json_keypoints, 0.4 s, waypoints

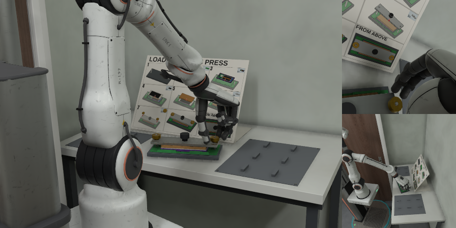R 566 107 63, 1 0 -100, 99 -15 1, 42, tips 21 35 177, 34 98 178, 9 98 178, -14 57 93, -30 55 85. Base. Camera -497 -710 519, 70 66 -27, 68 -73 -3
{"arm": {"points": [564.5, 106.4, 182.8, 534.7, 111.2, 62.6, 596.5, 101.9, 63.1], "thumb": [21.1, 34.7, 176.6], "index": [33.9, 98.4, 177.7], "middle": [8.9, 98.5, 177.8], "ring": [-13.9, 56.9, 93.5], "little": [-29.7, 55.3, 84.6]}, "base": [0.0, 0.0, 0.000]}

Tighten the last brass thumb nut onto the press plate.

{"arm": {"points": [564.5, 106.4, 182.9, 540.1, 110.3, 62.7, 591.1, 102.6, 63.2], "thumb": [21.1, 40.0, 176.6], "index": [33.9, 93.5, 177.7], "middle": [8.9, 91.8, 177.8], "ring": [-14.2, 57.1, 93.5], "little": [-29.7, 55.2, 84.3]}}
